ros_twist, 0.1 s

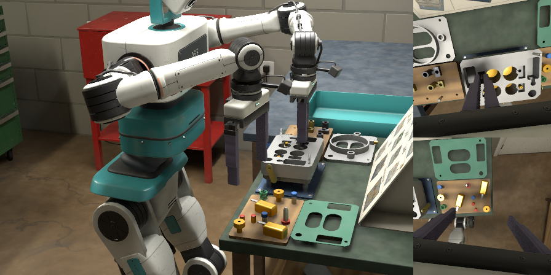R 411 -351 169, 0 0 -100, -15 -99 0, 128. L 450 5 104, 0 0 -100, 4 -100 0, 9. Base. Camera 826 -1628 794, -34 86 -38, 93 36 -4

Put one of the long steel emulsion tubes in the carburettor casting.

right_twist: {linear: {x: 0.000, y: 0.000, z: 0.000}, angular: {x: 0.00, y: 0.00, z: 0.00}}
right_gripper: {position: 0.128}
left_twist: {linear: {x: 0.000, y: 0.000, z: -0.015}, angular: {x: 0.00, y: 0.00, z: 0.00}}
left_gripper: {position: 0.000}
cmd_vel: {linear: {x: 0.000, y: 0.000}, angular: {z: 0.00}}
